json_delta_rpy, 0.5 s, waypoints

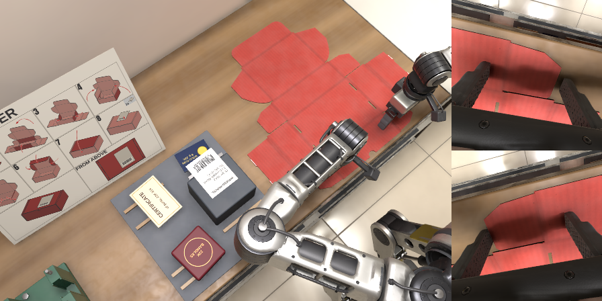R 369 -147 14, 0 3 -100, -5 100 3, 92. L 355 109 15, 0 1 -100, -5 100 1, 89. Camera 200 541 1059, 31 -23 -92, -59 -81 1

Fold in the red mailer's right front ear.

{"right": {"position": {"x": -0.1, "y": 4.2, "z": 7.8}, "rotation": {"roll": 2.0, "pitch": 0.1, "yaw": 0.0}, "grip": 0.82}, "left": {"position": {"x": -0.1, "y": 0.1, "z": -3.6}, "rotation": {"roll": 0.5, "pitch": 0.1, "yaw": 0.0}, "grip": 0.82}}
